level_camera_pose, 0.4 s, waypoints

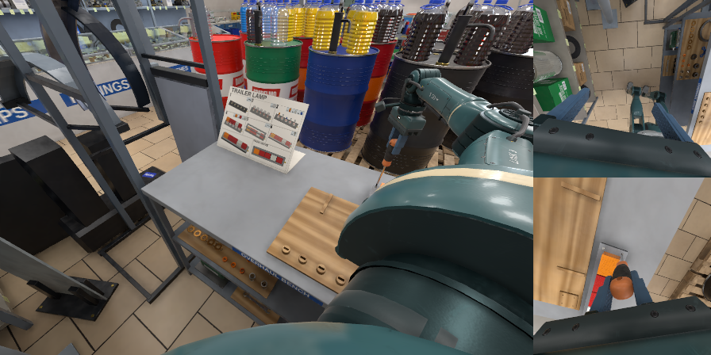R 424 375 598, 1 100 -1, 2 1 100, 31. L -515 120 -33, 1 100 1, 77 -1 64, 110. Base. Head -40 40. Camera 583, 0 65 76, 100 0 0
R606594399501600499502501600031 L371530242501600501577499564110 B500500500 E500500

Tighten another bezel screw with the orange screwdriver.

R606596399501600499493501600021 L371530242500600500577500564110 B499500500
